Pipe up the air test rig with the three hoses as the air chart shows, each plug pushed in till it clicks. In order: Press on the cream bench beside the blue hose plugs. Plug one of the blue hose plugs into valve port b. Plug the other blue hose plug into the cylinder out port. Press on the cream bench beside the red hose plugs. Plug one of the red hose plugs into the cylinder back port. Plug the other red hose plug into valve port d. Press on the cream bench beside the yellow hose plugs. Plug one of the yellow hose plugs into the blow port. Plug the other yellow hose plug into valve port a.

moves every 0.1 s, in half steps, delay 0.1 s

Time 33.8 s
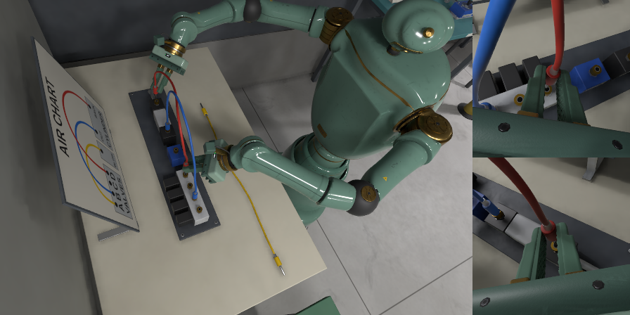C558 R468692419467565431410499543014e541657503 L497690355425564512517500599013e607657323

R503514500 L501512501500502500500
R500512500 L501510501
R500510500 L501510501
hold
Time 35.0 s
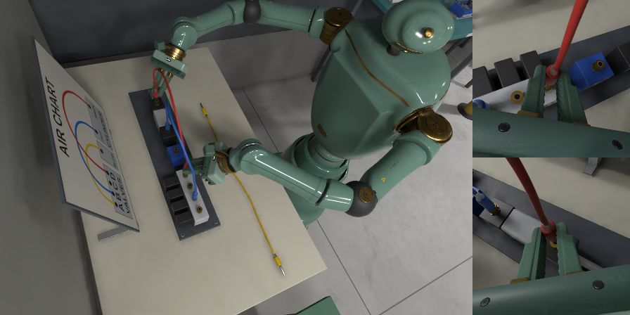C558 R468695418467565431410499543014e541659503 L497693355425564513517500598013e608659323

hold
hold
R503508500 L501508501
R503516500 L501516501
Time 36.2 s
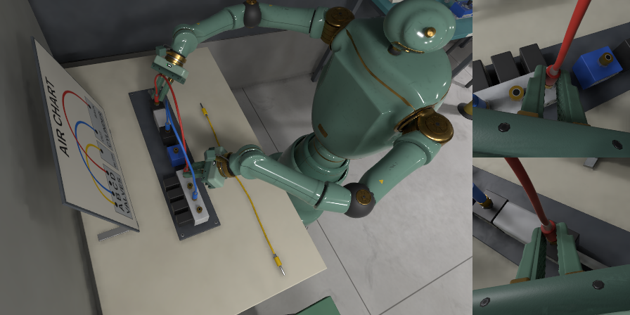C558 R468701419466563430410499543014e542663503 L497699355423563513517501598013e608664323

hold
R501508499 L501508501
R501498499 L501496501
R501496499 L501494501
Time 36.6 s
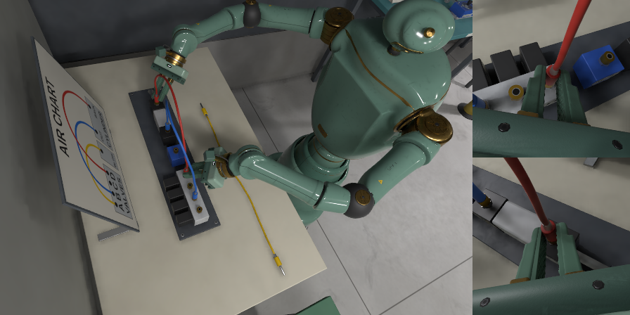C558 R468701419467564431410500543014e542662503 L497699355424564513517500598013e608663323

hold
hold
L501494501500500500500
hold
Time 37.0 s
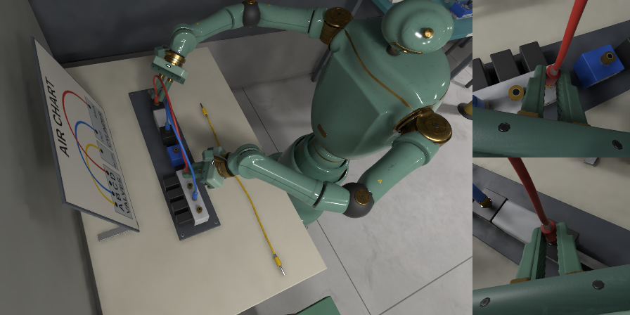C558 R468701418467565431410500543014e542662503 L497699355425565513517500599013e608662324

R503496500500500500514 L501494501500500500515
R503496500500500500508 L503496500500500503508
R501500501 L504498501
L503504500500500500500
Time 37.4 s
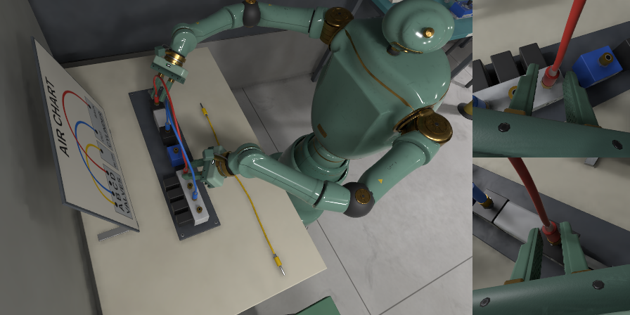C558 R468701418467565431410500543022e542662503 L498699355424564513517501599028e608662323

hold
hold
hold
hold
hold
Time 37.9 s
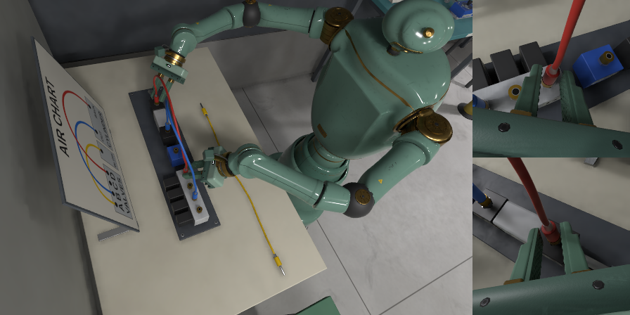C558 R468701418467565431410500543022e542662502 L498699355425564513517500598021e608662323

R509488514500500503500 L520486497
R518476525503502506500 L538472492496500499500
R521474525513504512500 L543472486484498496500
R519482518520504519508 L539482482474496492508
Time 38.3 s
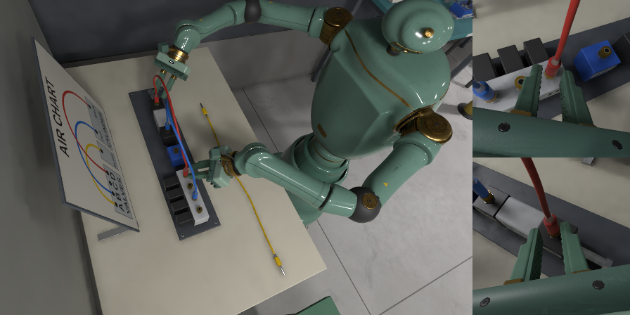C558 R471697422463566435410493544022e543659509 L504695353425566509517506598021e612659318

R519488512525504520500 L538488478469496490500
R522490509528504520500 L540488475466498487500
R527490506530502520500 L544488473464500486500
R530494503533502517500 L546490472467500483500
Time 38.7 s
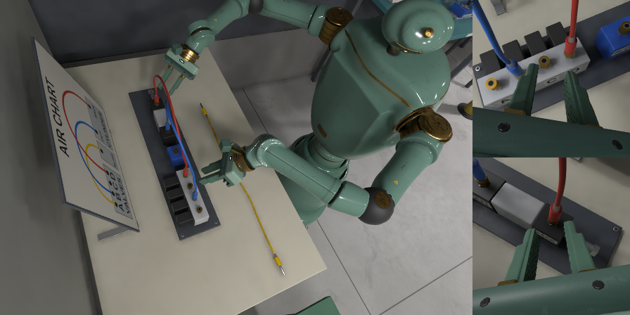C558 R476695424451571450414470542030e544653512 L512692347430571490517529594029e614650316

R528496499534500516500 L544494470468500481500
R530498498534500513500 L546496469468500478500
R531498496534500510500 L547496470470502477500
R532500495536498509500 L549496469472504474500
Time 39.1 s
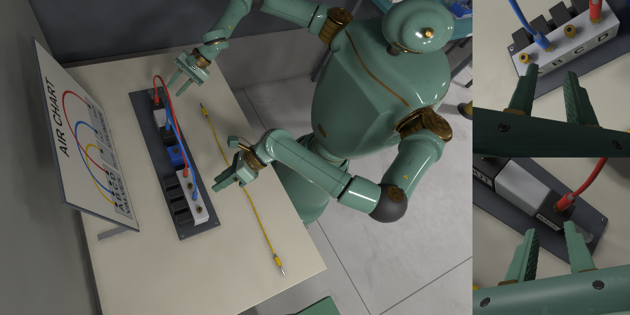C558 R482695424443576469419451531030e542647508 L522691340441576473523548584029e615642315

R534502493536496506500 L547500467474504473500
R532502492537496505500 L547502467474504473500
R532502492538496503500 L547502467475506471500
R534504493537496499500 L547502467479506470500
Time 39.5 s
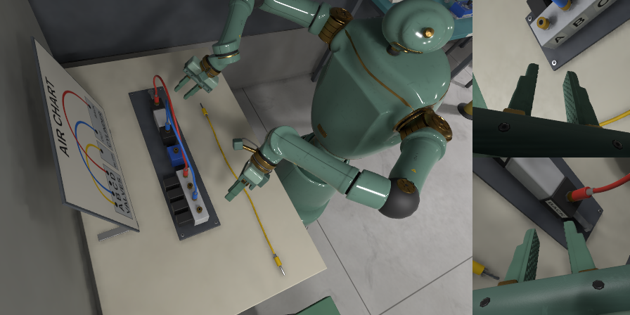C558 R489695422440579489420442513030e540640498 L532692333455579459537558572029e617634315

R534504493535494498500 L547504467481506468500
R532504492535494498500 L547506467481508468500
R534506490535494495500 L547506467483508468500
R534508490535494492500 L547506467485508467500
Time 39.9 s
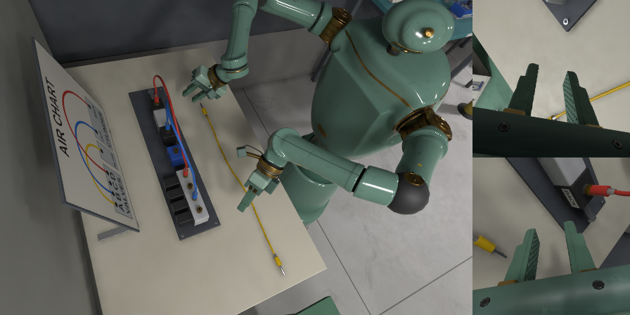C558 R496697421442581508418443494030e539634486 L542693325471581449555557561029e618629315

R534508490536494490500 L546508466486508465500
R535508492535494489500 L544510468488508466500
R535508492534492488500 L544514468489508465500
R534512490533492485500 L544514468492508465500
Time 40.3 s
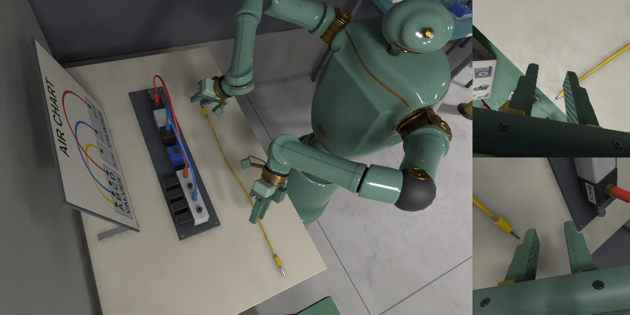C558 R503699419448581527415454475030e541630472 L552696317489581442573546551029e618625316

R532512492532494483500 L544516468495506465500
R531514493531496482500 L541518468496506463500
R530516495529496478500 L540520469497506462500
R528520496528494477500 L536524471502506463500
